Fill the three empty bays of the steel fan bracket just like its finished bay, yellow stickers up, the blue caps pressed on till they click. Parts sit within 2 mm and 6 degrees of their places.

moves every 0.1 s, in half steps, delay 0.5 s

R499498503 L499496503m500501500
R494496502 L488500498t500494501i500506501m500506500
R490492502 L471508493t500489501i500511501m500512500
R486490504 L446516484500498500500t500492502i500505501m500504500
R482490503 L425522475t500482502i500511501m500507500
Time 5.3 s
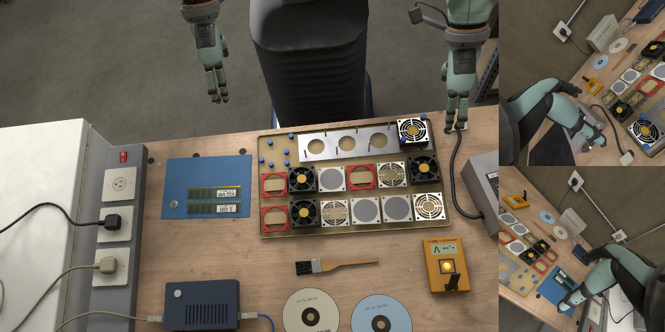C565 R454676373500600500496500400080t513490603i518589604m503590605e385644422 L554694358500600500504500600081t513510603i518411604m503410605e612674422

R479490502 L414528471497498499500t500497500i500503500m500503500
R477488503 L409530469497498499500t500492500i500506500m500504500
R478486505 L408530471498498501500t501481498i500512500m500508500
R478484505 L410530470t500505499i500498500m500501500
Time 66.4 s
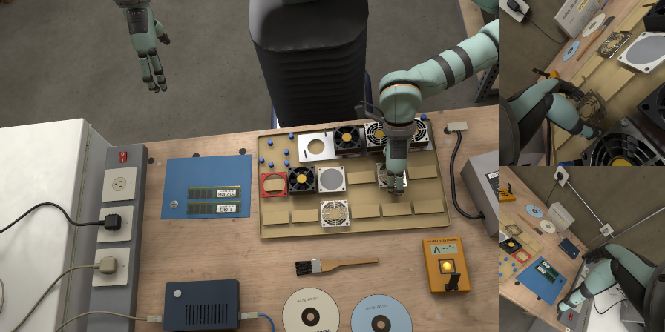C565 R429663374500600500496500400080t513490603i518589604m503590605e373645438 L532750346499600499501501600064t513499604i518423605m503422605e597704408

L501494502
L499478503
L496458506i500502500
L484440518
L468432533
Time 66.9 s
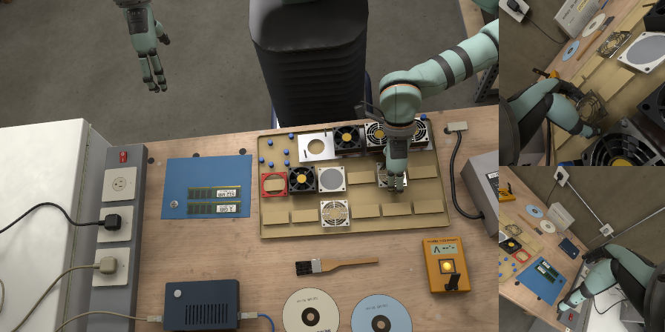C565 R429663374500600500496500400080t513490603i518589604m503590605e373645438 L532750346499600499501501600057t513496604i518427605m503426606e597704408

L450448551
L436474564502498499500
L431490568502496499500
L434498564
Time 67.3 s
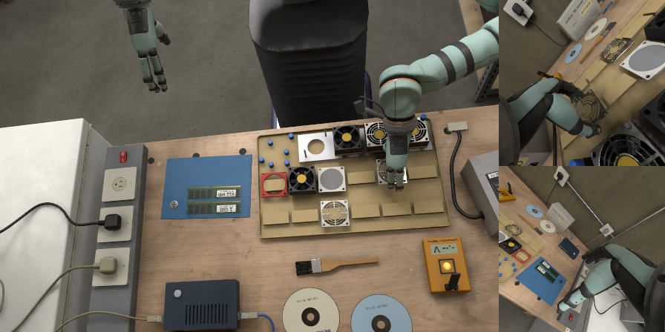C565 R429663374500600500496500400080t513490603i518589604m503590605e373645438 L531744347499600498501502600057t513496604i518426605m503426606e597701408

L449508549500498500500
L468512533
L486506519
L497500508
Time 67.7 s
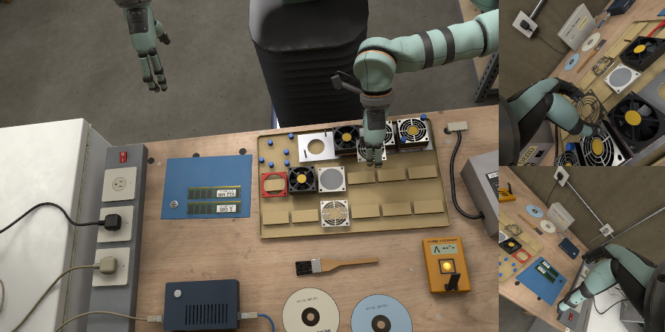C565 R429663374500600500496500400080t513490603i518589604m503590605e373645438 L519735358500600499500501600057t513496604i518426605m503426606e593697403

hold
hold
L501500502
L501504502499500498500
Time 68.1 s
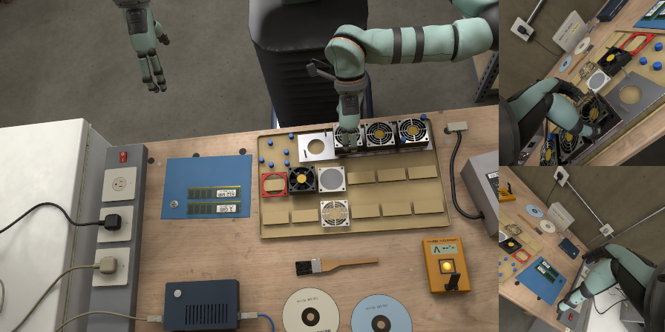C565 R429663374500600500496500400080t513490603i518589604m503590605e373645438 L509737367500600498498502600057t513496604i518426605m503426606e584697398

L503508501
L503508501
L501510502
L502512504
L502506504
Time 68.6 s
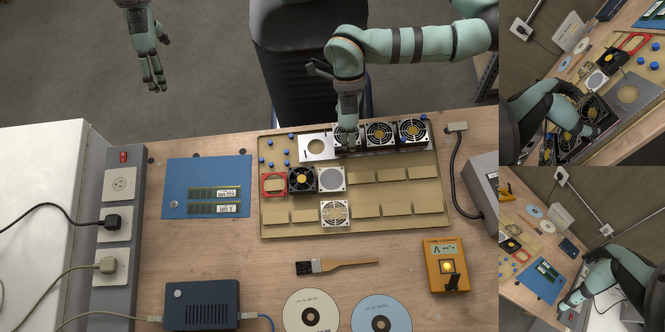C565 R429663374500600500496500400080t513490603i518589604m503590605e373645438 L509738368500600499498501600057t513496604i518426605m503426606e584698397

hold
hold
Lt500499500i500501500
L501496502t500501500i500501500m500501500
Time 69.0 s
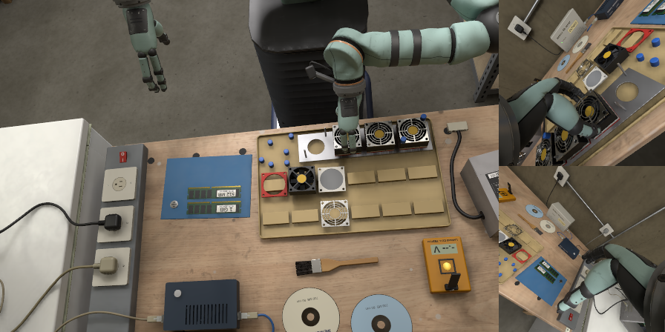C565 R429663374500600500496500400080t513490603i518589604m503590605e373645438 L509740368501600498498502600057t513496604i518426605m503426606e583699398

Li500499500m500499500
L501492502t500502500i500498500m500498500
L496474500t500502500i500497500m500497500
L482458494t500503500i500497500m500497500
L452458479t500502500m500498500
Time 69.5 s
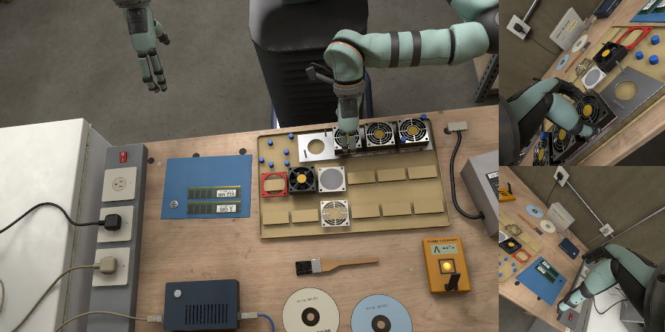C565 R429663374500600500496500400080t513490603i518589604m503590605e373645438 L509742368501600498498502600057t513496604i518426605m503426606e583700398

L426466462t500501500
L410478455
L405490455498502501500
L405496455
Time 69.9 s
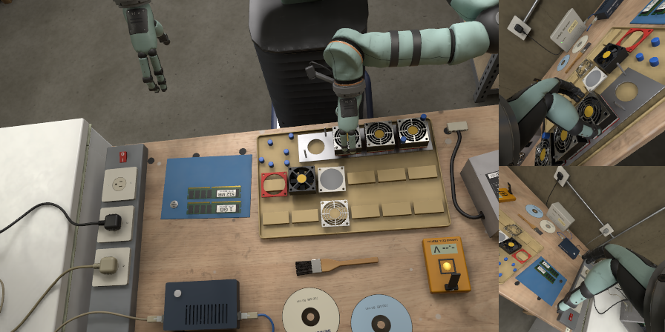C565 R429663374500600500496500400080t513490603i518589604m503590605e373645438 L509739367501600498498502600061t513498604i518424605m503424606e583698397

L405500455498502501500
L411516457
L424532462497502503500
L451542477
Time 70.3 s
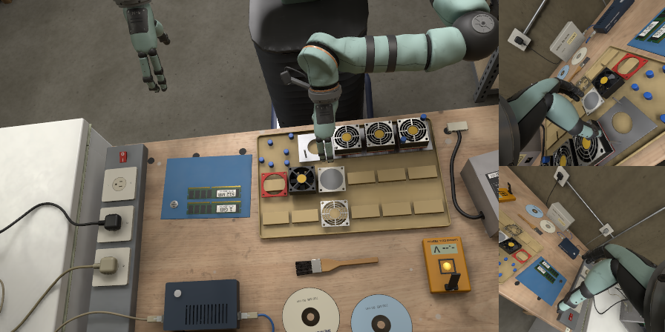C565 R429663374500600500496500400080t513490603i518589604m503590605e373645438 L494733360501600499498501600065t513499604i518422605m503422606e568694391

L481544491
L497526497
L501506502
hold
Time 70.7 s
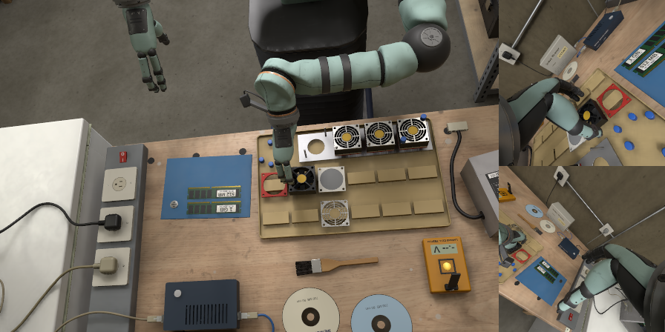C565 R429663374500600500496500400080t513490603i518589604m503590605e373645438 L473734349502600500499500600065t513499604i518422605m503422606e545695389

hold
L503510501500502500500
L502522499
L502524499
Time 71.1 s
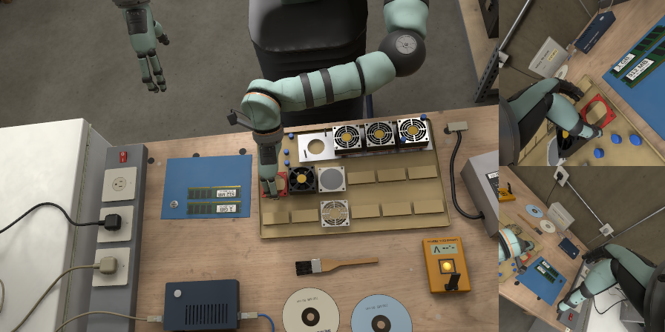C565 R429663374500600500496500400080t513490603i518589604m503590605e373645438 L466743345501600499500501600065t513499604i518422605m503422606e538700391

L503524501
L503514503
hold
hold
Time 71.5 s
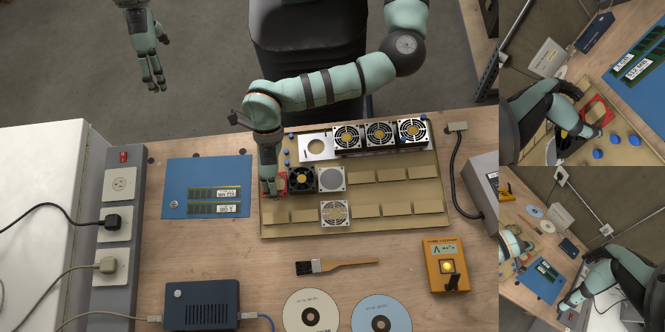C565 R429663374500600500496500400080t513490603i518589604m503590605e373645438 L466744345500600498501502600065t513499604i518422605m503422606e538700391

hold
hold
hold
hold
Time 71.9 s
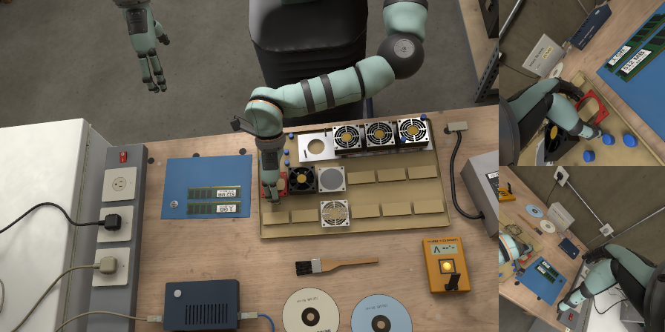C565 R429663374500600500496500400080t513490603i518589604m503590605e373645438 L466749345500600498501502600065t513499604i518422605m503422606e538703392

hold
L503496503t500494500i500506500m500505500
hold
Lt500494500i500506500m500505500
Lt500498500i500501500m500500499
Lt500496500i500502500m500500499
hold
L503486501t500495500i500503500m500502500
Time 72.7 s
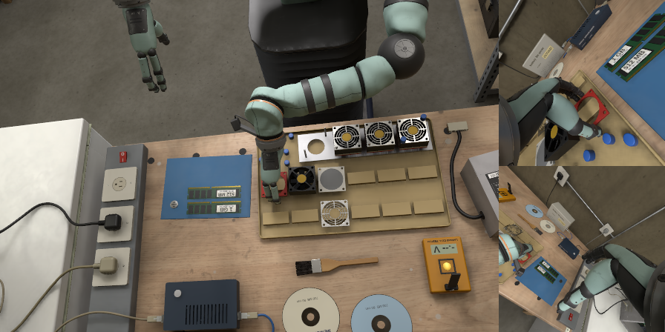C565 R429663374500600500496500400080t513490603i518589604m503590605e373645438 L466749345500600498501502600060t513497604i518425605m503424606e538703392

L501470502
L502446504
L504422505
L520428518
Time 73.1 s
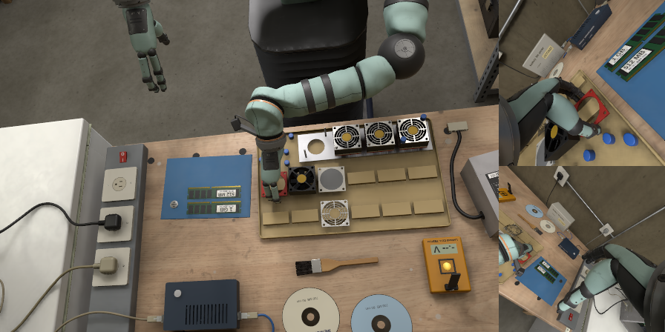C565 R429663374500600500496500400080t513490603i518589604m503590605e373645438 L466749345500600498501502600057t513496604i518426605m503425605e538703392

L548460543
L568484558
L576494564502498499500e575496499
L574498564502496499500
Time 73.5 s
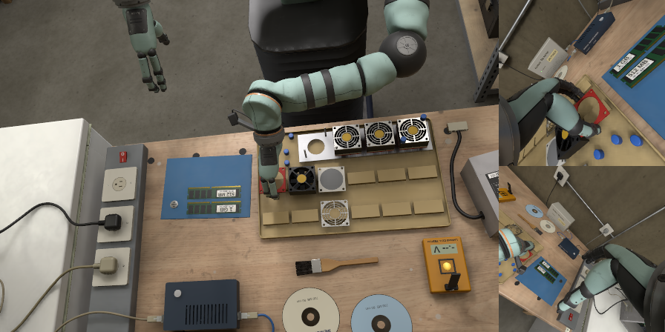C565 R429663374500600500496500400080t513490603i518589604m503590605e373645438 L466741345500600498501502600057t513495604i518426605m503426605e539700391

L572500563
L558508552
L535522533
L518522516
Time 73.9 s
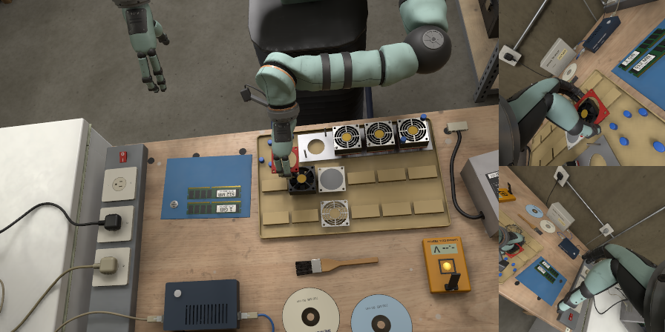C565 R429663374500600500496500400080t513490603i518589604m503590605e373645438 L477733355500600497501503600057t513495604i518426605m503426605e549697389

L507510506
L503502503502498499500
L502498504
hold
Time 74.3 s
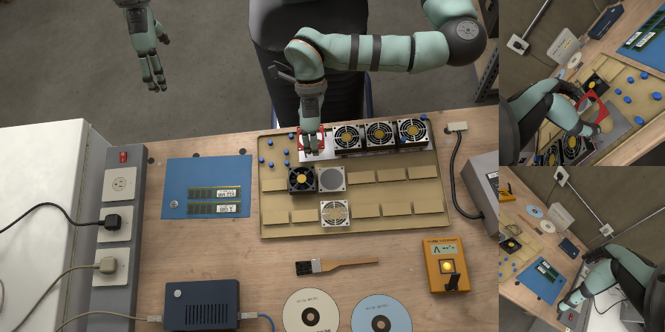C565 R429663374500600500496500400080t513490603i518589604m503590605e373645438 L490734366500600497500503600057t513495604i518426605m503426605e564696390

hold
L501500502t501491500i499507500m500503500
L501502502498500501500t501483499i499512500m500506500
L501506502t501476497i499516499m500508499
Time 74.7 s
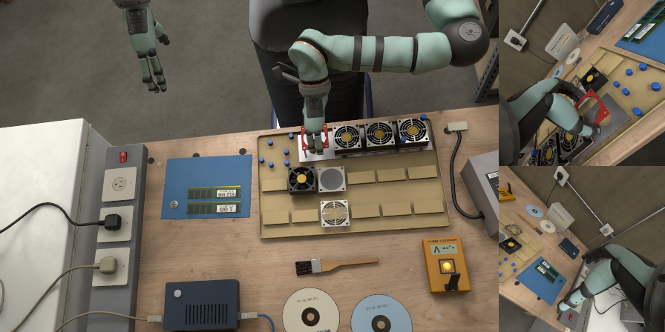C565 R429663374500600500496500400080t513490603i518589604m503590605e373645438 L491737367500600499499501600057t513495604i518426605m503426605e566697391

L501510502
L503522503t501475497i500516498m500508499
L503534503
L501540502t501476497
L501536502
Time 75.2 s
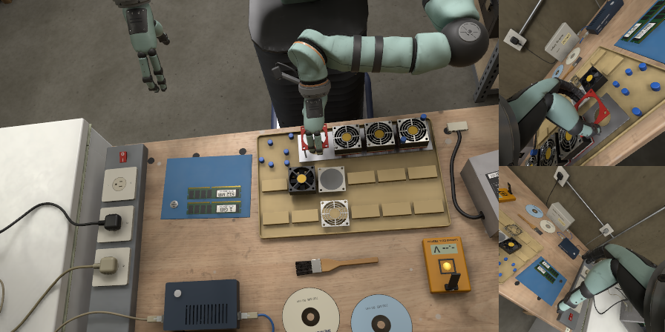C565 R429663374500600500496500400080t513490603i518589604m503590605e373645438 L491738367500600498499502600056t513495604i518427605m503426605e566698391

L502520504t501478497i499514499
L502504504t501479498m500507500
Li500513499
Lt501480498
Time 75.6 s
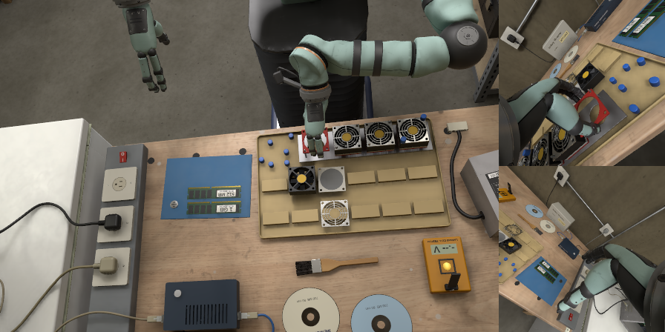C565 R429663374500600500496500400080t513490603i518589604m503590605e373645438 L491743367500600498499502600054t513494604i518428605m503427605e566701392

Lt501486499i500509500m500505499
Lt500495500i500503500m500502500
L503496501t500501500i499500500m500499500
L503494501t500501500i500499500m500499500
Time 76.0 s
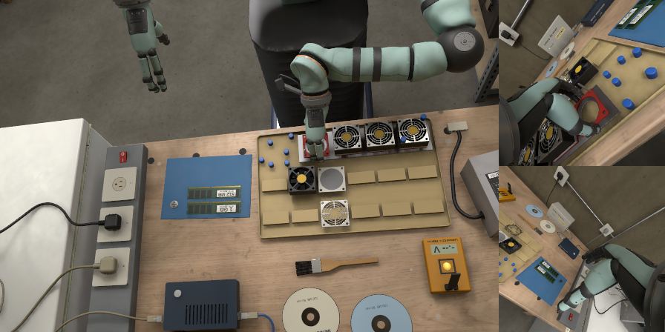C565 R429663374500600500496500400080t513490603i518589604m503590605e373645438 L491749367500600498499502600055t513494604i517427605m503427605e566705393

L501490502t500502500i500498500m500498500
L502474499t500502500i500498500m500497500
L505458491t500504500i500496500m500496500
L514448466m500498500
L523448441500502500500i500498500
L530472422500504500500t500501500
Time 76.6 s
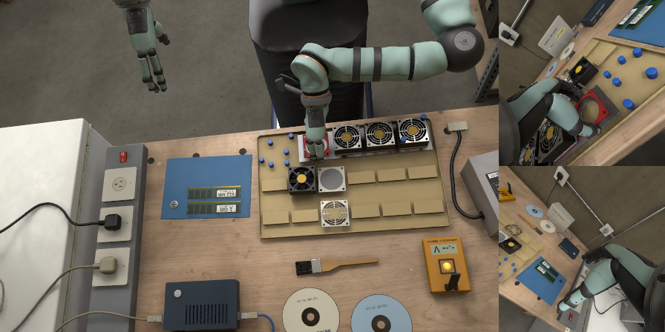C565 R429663374500600500496500400080t513490603i518589604m503590605e373645438 L491748367500600498499502600058t513496604i517426605m503425606e566705393

L533502417500504500500t500499500
L525522440
L514530470
L507522491
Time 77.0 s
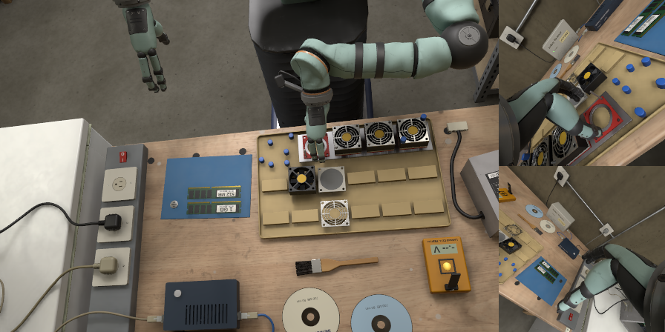C565 R429663374500600500496500400080t513490603i518589604m503590605e373645438 L492741364500600498499502600065t513500604i518422605m503422606e567700392

hold
hold
Li500501500
L501498502
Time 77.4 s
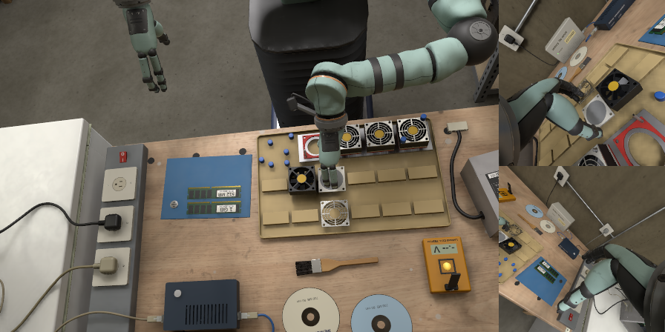C565 R429663374500600500496500400080t513490603i518589604m503590605e373645438 L498740347500600499501501600065t513500604i518422605m503422606e571700393

L500508500
L500520500500502500500
L501524502
L503524503500500500500
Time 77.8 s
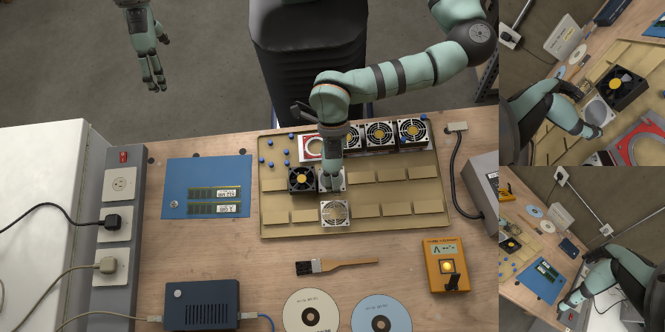C565 R429663374500600500496500400080t513490603i518589604m503590605e373645438 L499743346500600498501502600065t513500604i518422605m503422606e571702393

L502514504
L501502502
hold
hold
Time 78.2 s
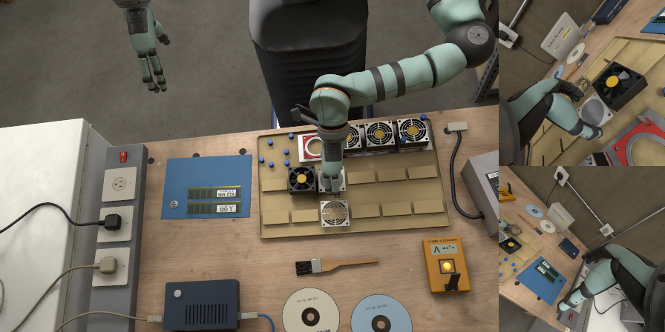C565 R429663374500600500496500400080t513490603i518589604m503590605e373645438 L499746345500600498502502600065t513500604i518423605m503422606e571704394

Lt500496500i500504500m501502499
Lt500494500i500506500m501505499
Lt500494500i500506500m500505500
Lt500498500i500501500m500505500
Lt500496500i500503500m500500501
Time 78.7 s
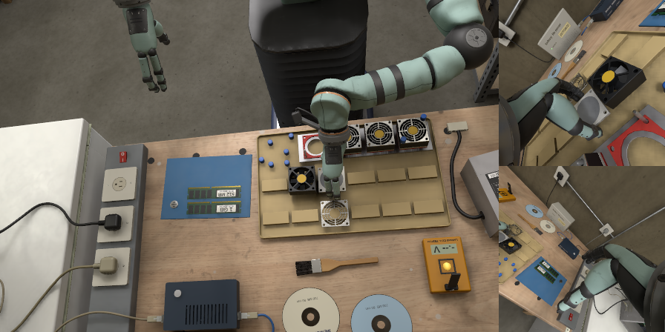C565 R429663374500600500496500400080t513490603i518589604m503590605e373645438 L499749345500600498502502600065t513500604i518423605m503422606e571706394

Lt500495500
L501494502m500499500
L503480501m500501499
L503460501
L500438504
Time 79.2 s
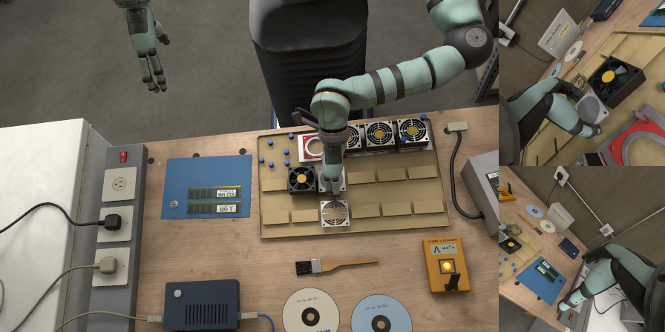C565 R429663374500600500496500400080t513490603i518589604m503590605e373645438 L499749345500600498502502600057t513496604i518426605m503426605e571706394

L497426514
L489446541
L478476572500498500500
L473492585502496499500
